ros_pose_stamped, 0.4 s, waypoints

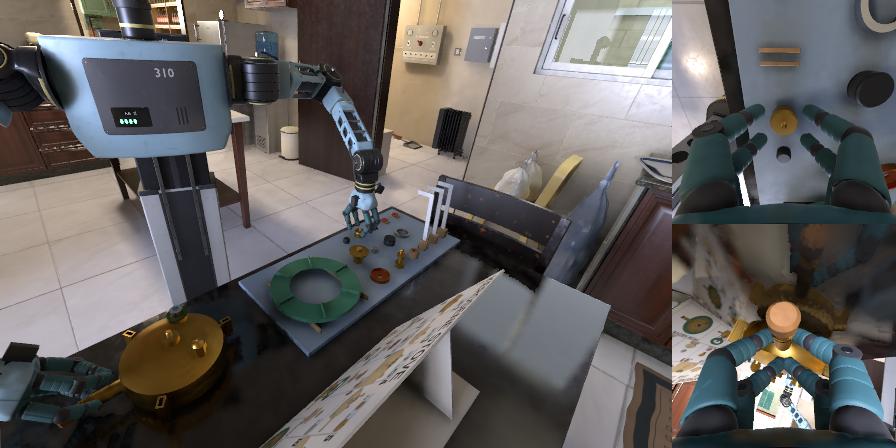R 495 -131 818, -5 78 -63, -88 -33 -34, 15, tips 19 -16 130, 19 14 130, -19 5 131, -19 -5 131. L 171 505 801, -1 0 -100, 94 35 0, 38, tips 18 27 131, 19 -27 131, -19 -27 131, -19 27 131. Base. Camera 892 78 1302, -78 37 -51, 40 92 5
right_pose: {position: {x: 0.4950, y: -0.1311, z: 0.8182}, orientation: {x: -0.780, y: 0.453, z: 0.241, w: 0.357}}
right_gripper: {position: 0.0145}
right_thumb: {thumb_x: 0.0185, thumb_y: -0.0162, thumb_z: 0.1303}
right_index: {index_x: 0.0186, index_y: 0.0145, index_z: 0.1302}
right_middle: {middle_x: -0.0186, middle_y: 0.0051, middle_z: 0.1307}
right_ring: {ring_x: -0.0186, ring_y: -0.0052, ring_z: 0.1308}
left_pose: {position: {x: 0.1707, y: 0.5055, z: 0.8012}, orientation: {x: -0.572, y: -0.820, z: 0.000, w: 0.003}}
left_gripper: {position: 0.0382}
left_thumb: {thumb_x: 0.0185, thumb_y: 0.0270, thumb_z: 0.1308}
left_index: {index_x: 0.0186, index_y: -0.0274, index_z: 0.1308}
left_middle: {middle_x: -0.0186, middle_y: -0.0272, middle_z: 0.1309}
left_ring: {ring_x: -0.0186, ring_y: 0.0272, ring_z: 0.1306}
base: {forward: 0.0000, left: 0.0000, turn_left: 0.000}

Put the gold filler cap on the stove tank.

right_pose: {position: {x: 0.4950, y: -0.1309, z: 0.8184}, orientation: {x: -0.780, y: 0.453, z: 0.242, w: 0.357}}
right_gripper: {position: 0.0000}
right_thumb: {thumb_x: 0.0186, thumb_y: -0.0041, thumb_z: 0.1260}
right_index: {index_x: 0.0236, index_y: -0.0065, index_z: 0.1202}
right_middle: {middle_x: -0.0186, middle_y: -0.0166, middle_z: 0.1185}
right_ring: {ring_x: -0.0186, ring_y: 0.0166, ring_z: 0.1186}
left_pose: {position: {x: 0.1714, y: 0.5050, z: 0.7896}, orientation: {x: -0.572, y: -0.820, z: -0.001, w: 0.003}}
left_gripper: {position: 0.0383}
left_thumb: {thumb_x: 0.0185, thumb_y: 0.0271, thumb_z: 0.1307}
left_index: {index_x: 0.0186, index_y: -0.0275, index_z: 0.1307}
left_middle: {middle_x: -0.0186, middle_y: -0.0272, middle_z: 0.1308}
left_ring: {ring_x: -0.0186, ring_y: 0.0273, ring_z: 0.1306}
base: {forward: -0.0001, left: -0.0001, turn_left: 0.000}
